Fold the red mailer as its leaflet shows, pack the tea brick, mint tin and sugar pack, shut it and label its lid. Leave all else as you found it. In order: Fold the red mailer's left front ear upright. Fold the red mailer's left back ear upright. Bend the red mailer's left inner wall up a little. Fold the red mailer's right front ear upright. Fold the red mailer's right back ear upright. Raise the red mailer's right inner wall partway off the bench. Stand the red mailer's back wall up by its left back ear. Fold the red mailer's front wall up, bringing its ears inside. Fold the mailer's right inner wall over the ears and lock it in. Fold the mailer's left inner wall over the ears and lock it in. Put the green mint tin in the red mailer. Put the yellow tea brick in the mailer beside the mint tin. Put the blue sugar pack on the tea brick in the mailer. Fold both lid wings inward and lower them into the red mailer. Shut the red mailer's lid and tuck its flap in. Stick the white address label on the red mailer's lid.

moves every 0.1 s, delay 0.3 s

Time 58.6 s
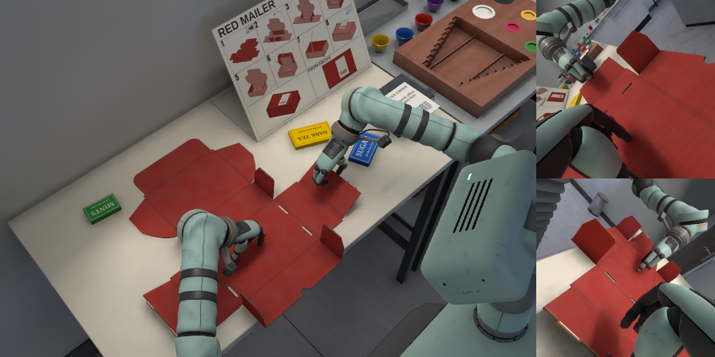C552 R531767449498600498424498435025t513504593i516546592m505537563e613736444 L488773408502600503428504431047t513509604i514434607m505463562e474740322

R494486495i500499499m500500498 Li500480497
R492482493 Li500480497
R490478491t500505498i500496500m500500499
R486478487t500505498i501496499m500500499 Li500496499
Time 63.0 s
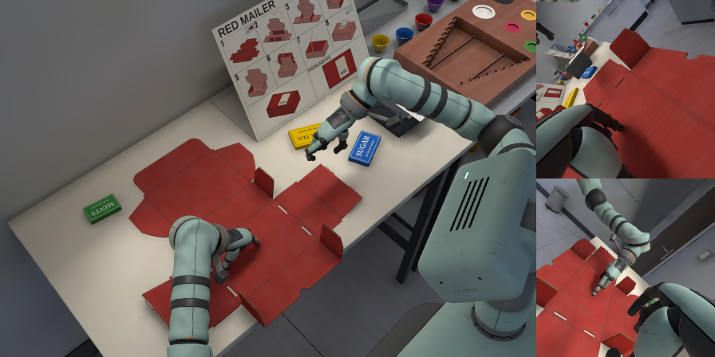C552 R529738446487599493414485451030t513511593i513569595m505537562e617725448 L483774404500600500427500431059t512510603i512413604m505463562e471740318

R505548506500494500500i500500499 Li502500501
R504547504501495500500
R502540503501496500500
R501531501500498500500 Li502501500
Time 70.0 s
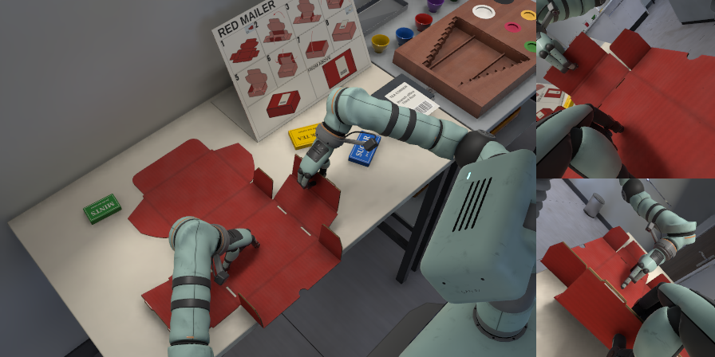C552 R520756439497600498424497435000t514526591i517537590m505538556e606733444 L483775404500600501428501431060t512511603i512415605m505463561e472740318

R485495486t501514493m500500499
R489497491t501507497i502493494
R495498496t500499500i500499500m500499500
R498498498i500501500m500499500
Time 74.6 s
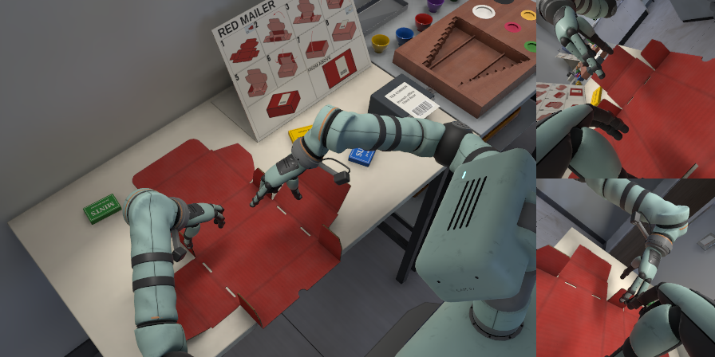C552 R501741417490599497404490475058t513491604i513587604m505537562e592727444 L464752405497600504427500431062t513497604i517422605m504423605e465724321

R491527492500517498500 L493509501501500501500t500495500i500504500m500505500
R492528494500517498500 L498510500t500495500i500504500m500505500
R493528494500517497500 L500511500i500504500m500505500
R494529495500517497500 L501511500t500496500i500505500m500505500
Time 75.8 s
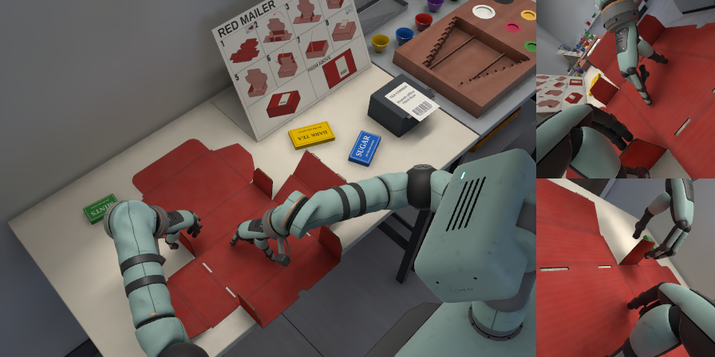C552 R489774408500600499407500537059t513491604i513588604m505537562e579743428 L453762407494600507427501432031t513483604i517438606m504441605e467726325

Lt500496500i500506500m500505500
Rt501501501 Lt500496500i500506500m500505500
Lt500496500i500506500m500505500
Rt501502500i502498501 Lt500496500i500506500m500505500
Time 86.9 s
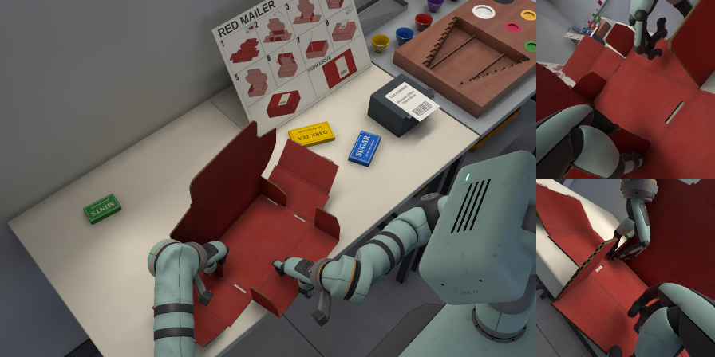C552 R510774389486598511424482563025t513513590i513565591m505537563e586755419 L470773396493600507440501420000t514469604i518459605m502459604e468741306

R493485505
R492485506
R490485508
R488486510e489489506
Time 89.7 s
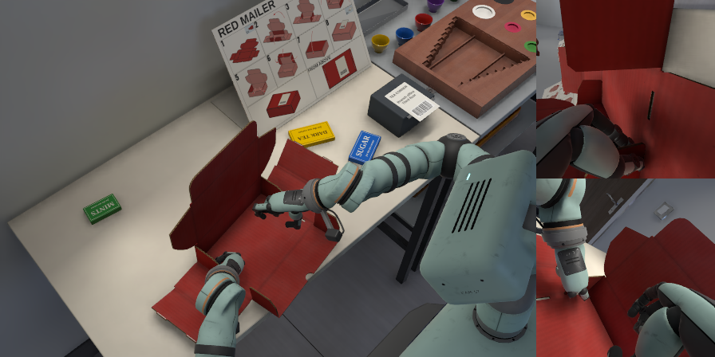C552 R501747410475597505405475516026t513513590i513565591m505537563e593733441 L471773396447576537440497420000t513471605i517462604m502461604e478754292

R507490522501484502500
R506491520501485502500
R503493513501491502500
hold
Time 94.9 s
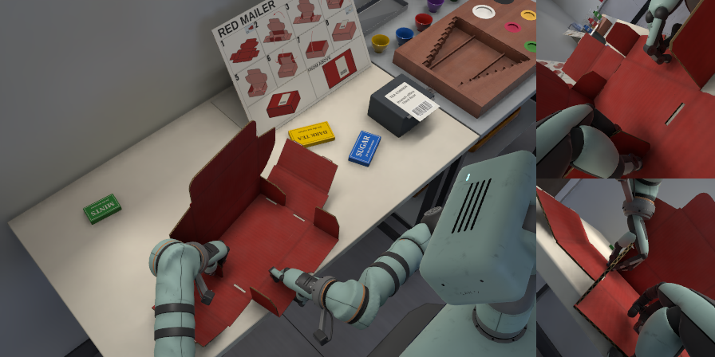C552 R506777387470592524428461558026t513512590i513565591m505537563e589761414 L470773396492600506442500419000t512470605i517461605m502460604e468740306

R498485508496500495500t500501499e494497502
R497485509495500495500t499502499e493497500
R495485510495500495500
R492486510496500495500
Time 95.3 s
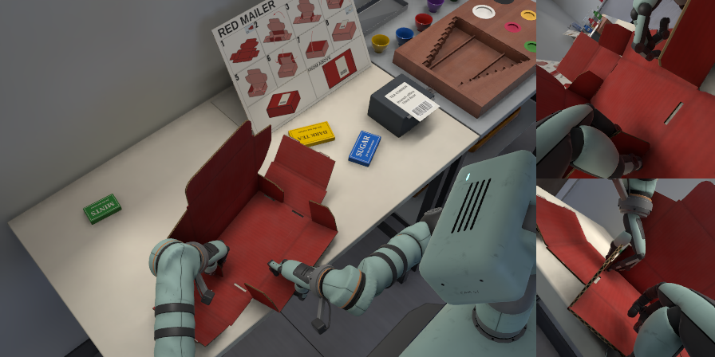C552 R506773389476595519426469559027t515512591i513565591m505537563e588760414 L470773397492600506442501419000t512470604i518460605m502460603e468740306

R490487510497500496500
R488488511498501497500t499503498
R486490512499501498500 L500510498500501501500
R485493512499500499500 L501510497503501505500
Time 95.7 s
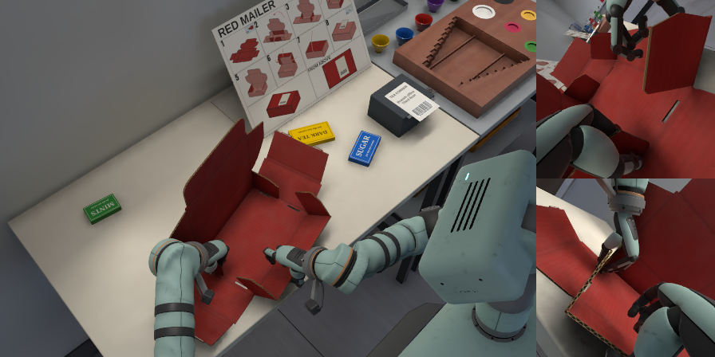C552 R504768393483598513423479561027t514512591i513565591m505537563e585759413 L470773397492600506442501419000t513470604i517460605m502461603e468740306

R487495510t499502499 L502510497506500510500e508515488
R492498506 L502510497508500512500
L502510497508501513500
R499500501t500501499 L501510497508501514500
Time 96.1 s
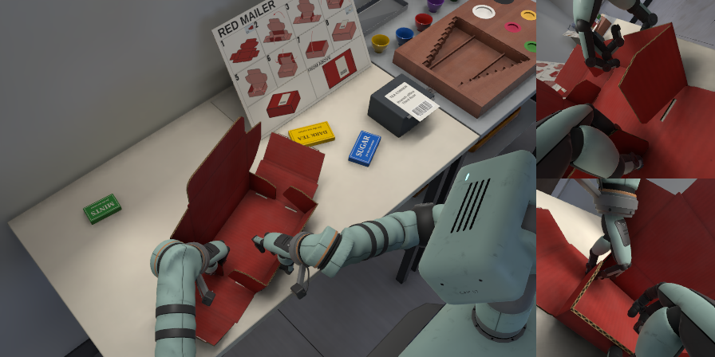C552 R499764397487599510423483562025t513513590i513565591m505537563e580756414 L470773397489599509441500419000t513469604i518460605m502461604e468741305

Rt501501499 L501511497508500514500
L501511497508500513500
Rt501500500 L501511497508500513500
Rt501500500 L501511497508500514500
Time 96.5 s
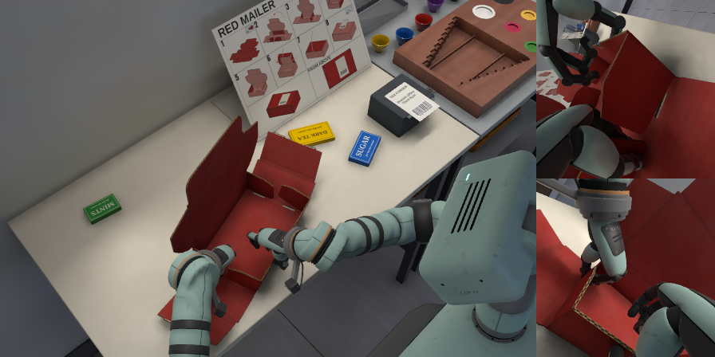C552 R497763399487599510423483562025t513514590i513565591m505537563e579754415 L470773396470593521441499419000t513471605i517461605m502461604e471746299

R500498500500499500500t502500500 L500511498507500513500
R501490499501494501500t502500500e501493510 L500510498504500508500
R501481500501488502500t503500500e503487518
R503478505501485502500t502500500e507485523
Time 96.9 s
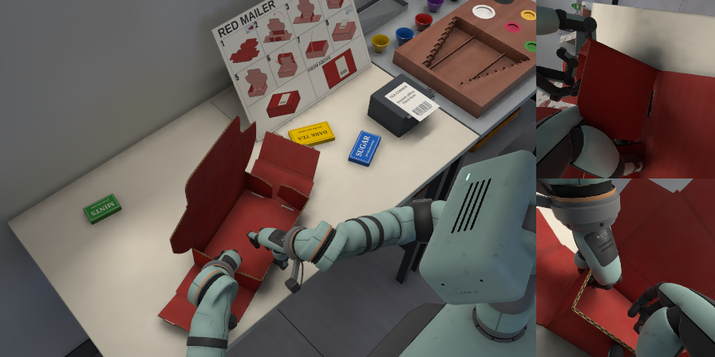C552 R497763399486599510423483562025t513514590i513565591m505537563e579754415 L470773396452581533442498419000t513472605i517461604m502462603e475752294

R505479509501483502500 L500510500501500505500
R506483515501483502500t499500500
R507486520501483502500t497500500 L499510500
R508487523501483503500
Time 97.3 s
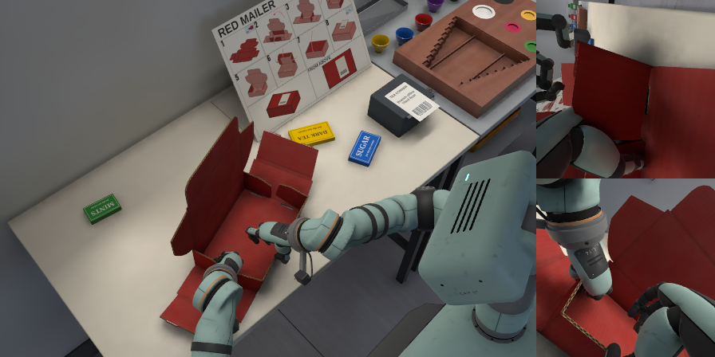C552 R497757399483598509415480549025t516513590i513565591m505537563e581750422 L470773396449579534442498419000t515471605i517461604m503462603e476752293

R508487524501483503500
R508488524501484502500
R507489524501484502500
R507488524501483502500
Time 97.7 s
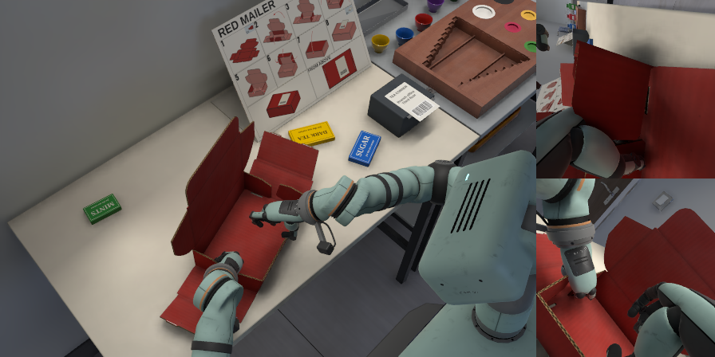C552 R500750407477597506406476525025t514513590i513565591m505537563e590743434 L471773396449579534441497419000t515471605i517461604m503462603e476752293

R507488524501483503500
R507488523501484503500
R507490521501486502500
R504493513501491501500
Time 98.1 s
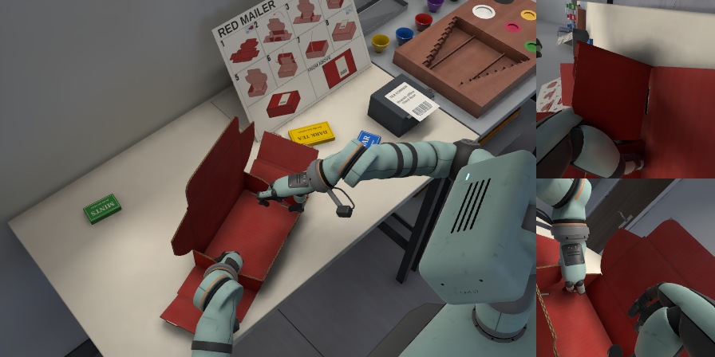C552 R503745418473596501404473499025t514513590i513565591m505537563e601736442 L471773396449579534441497419000t515471605i517461604m503462603e476752293

hold
hold
hold
hold
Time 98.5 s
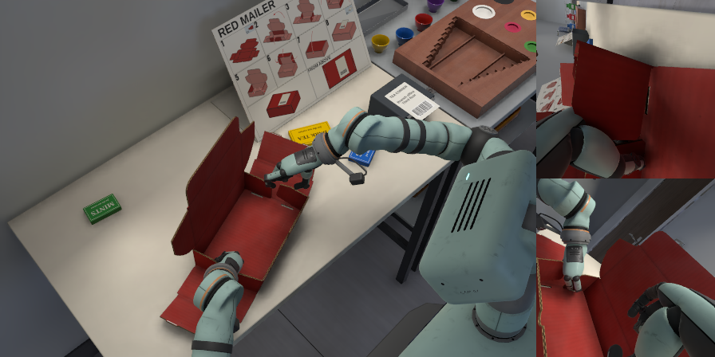C552 R505741426469595497407469480025t514513590i513565591m505537563e607731445 L471773396449579534441497419000t515471605i517461604m503462603e476752293

hold
R499500499
hold
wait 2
Rt500499501i500501502
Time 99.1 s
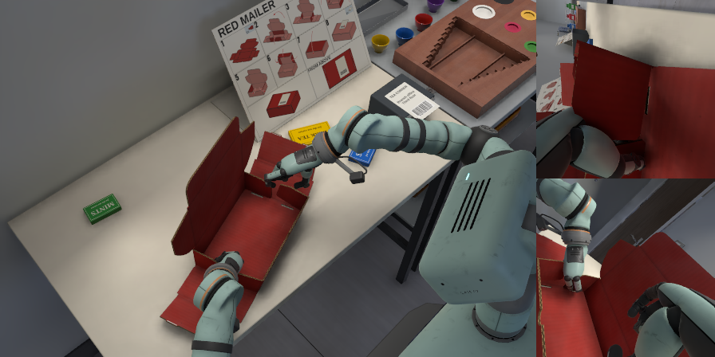C552 R505741426470595497407470480025t514513590i513565591m505537563e607731445 L471773396449579534441497419000t515471605i517461604m503462603e476752293

Rt502496506i500506508m499500509
Rt501489512i501515513m499508526
Rt498482513i502518511m498532540
Rt499481508i504514506m499550533
Rt500486501i502506501m499546517
Rt500493499i503504500m500524504
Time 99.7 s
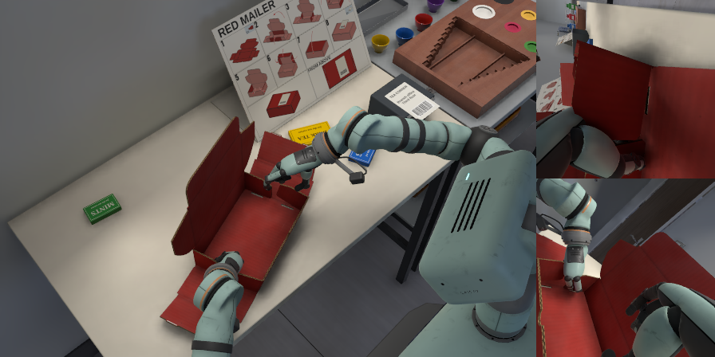C552 R505741426470595497407470480038t515507599i513576602m504539580e607731445 L471773396449579534441497419000t515471605i517461604m503462603e476752293

Rt499497499m500511499
hold
hold
R500503506502493498500t500505502i500495501m500495500
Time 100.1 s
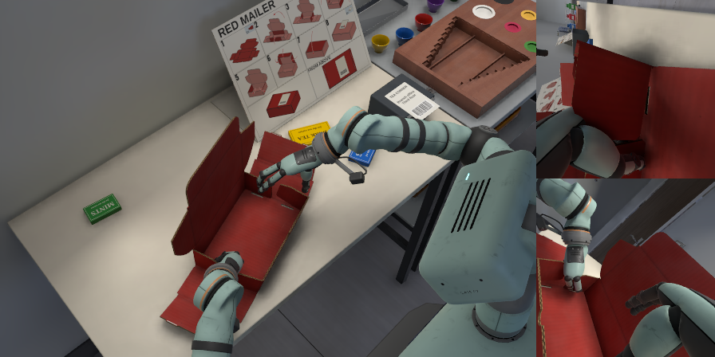C552 R505741426470595497407470480081t514490603i517588605m503586606e607731445 L471773396449579534441497419000t515471605i517461604m503462603e476752293

R501506512504485496500t500510501i500495500
R501506515505482496500t500509501i500497500
R501507514505482496500t500504500i500501499m500495500
R502507513505483496500t500502500m500495500
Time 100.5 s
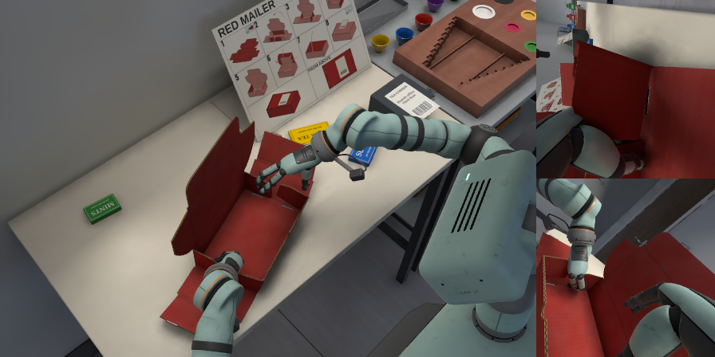C552 R506742427472596497408472472081t513491604i518584606m503587605e607731446 L471773396449579534441497419000t515471605i517461604m503462603e476752293

R502507513504483495500t500500499i500504498m500495500
R501507512505483495500t500503500i500508498m500495500
R501507509505482496500m500495500
R501507507505482496500t500504500m500495500
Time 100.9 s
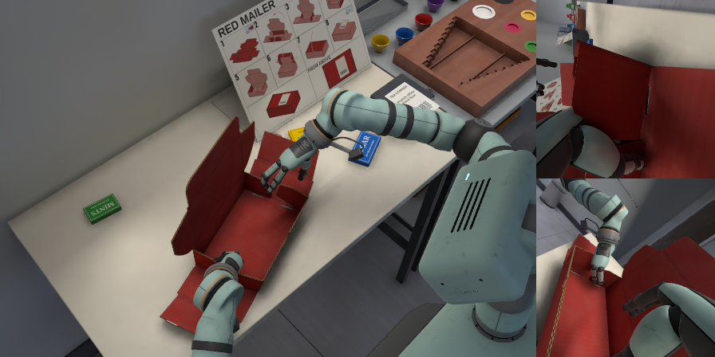C552 R507745434478598497418480446069t513498605i517579607m504580605e604727447 L471773396449579534441497419000t515471605i517461604m503462603e476752293

R501507505505483495500m500495500
R501508503505483495500t500503500m500495500
R501508503505484495500t500503500m500495500
R500508502504486496500t500503500m500495500
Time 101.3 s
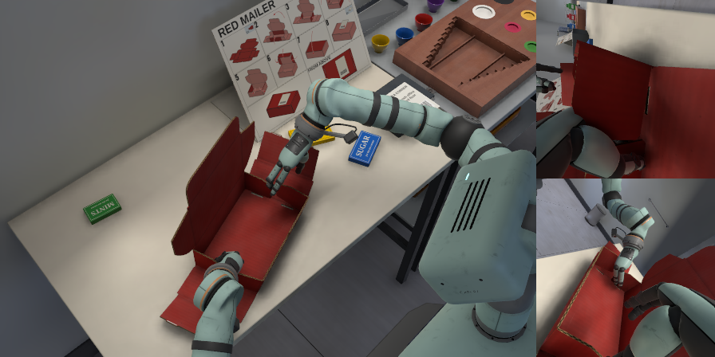C552 R507749438485599499435490425066t513502605i517587605m504575605e597724446 L471773396449579534441497419000t515471605i517461604m503462603e476752293

R500508501503490497500t500503500m500495500
R500509500502494498500t500503500m500495500
R500508500t500503500m500495500
R500507500t500503500m500495500
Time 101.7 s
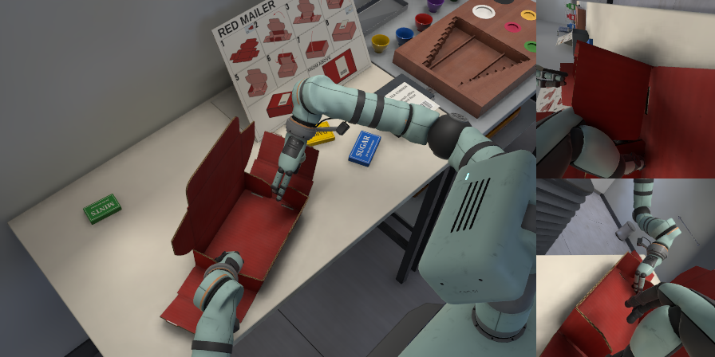C552 R508753439491600503454498411061t513505605i517587605m504569605e590722445 L471773396449579534441497419000t515471605i517461604m503462603e476752293

R500507500500500500500t500503500m500495500
R500507500t500503500m500495500
R500507500t500503500m500495500
R500507500t500503500m500495500
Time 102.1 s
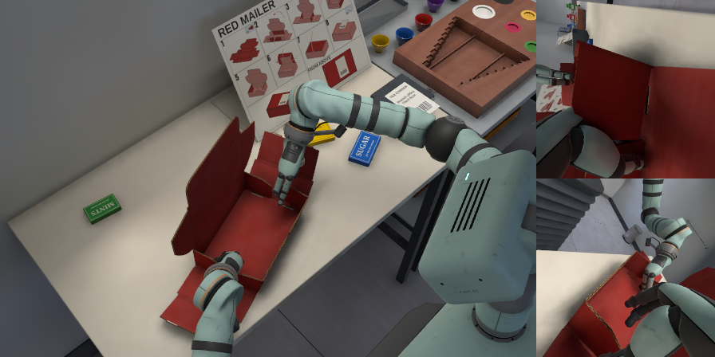C552 R508757439492600504457500410054t513508605i517587605m504563605e588723444 L471773396449579534441497419000t515471605i517461604m503462603e476752293

R499507500t500503500m500495500
R499508500t500503500m500495500
R500508500t500503500m500495500
R500507500t500503500m500495500
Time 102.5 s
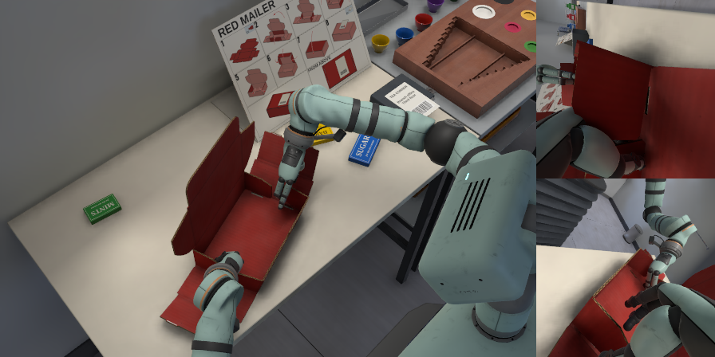C552 R508760439492600504457500410048t513511605i517587605m504557605e588725444 L471773396449579534441497419000t515471605i517461604m503462603e476752293

R500506500t500504500m500495500
R500504500m500495500
Rt500504500m500495500
Rt500504500m500495500
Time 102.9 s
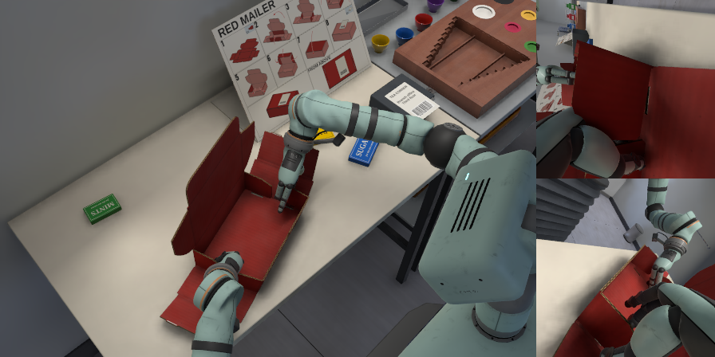C552 R508764439492600504457500410042t513514605i517587605m504551605e588727443 L471773396449579534441497419000t515471605i517461604m503462603e476752293

Rt500504500m500494500
Rt500505500
Rt500505500
R498501500t500505500
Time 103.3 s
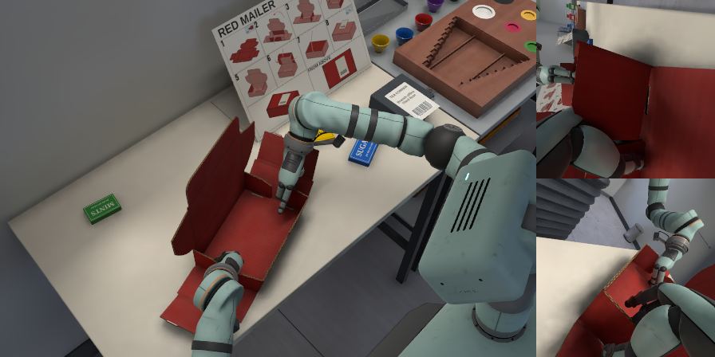C552 R508765439492600504457500410035t513519605i517587605m504545606e588727443 L471773396449579534441497419000t515471605i517461604m503462603e476752293

R496503500t500504500
R495504501t500505500
R496503501t500505500
R500501498500502500500t499505500
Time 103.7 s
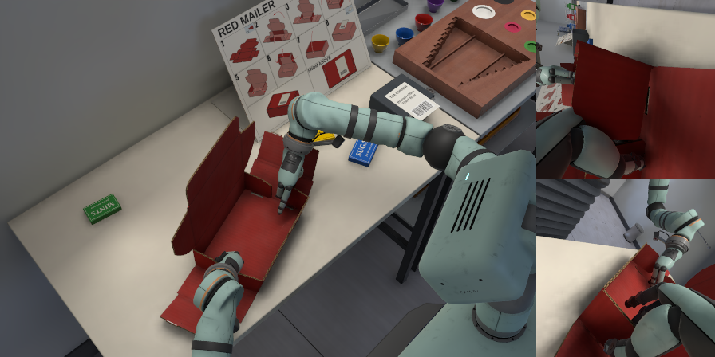C552 R508765439492600504457500410028t513524605i517587605m504542606e588727442 L471773396449579534441497419000t515471605i517461604m503462603e476752293

R505500495500504500500t499505500
R509500491500506500500t500505498i500497501m500498499
R511500488500508500500t502513495i500491503m500494497
R512499487500509500500t504521490i500485503m500491495
